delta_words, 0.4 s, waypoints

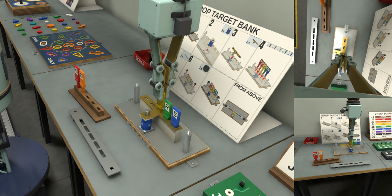R 59 380 634, -1 100 0, 85 0 52, 4. Base. Camera 506, 3 54 84, 100 -6 0

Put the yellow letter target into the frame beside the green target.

R down 15 tipaway 0 close 4 B500500500
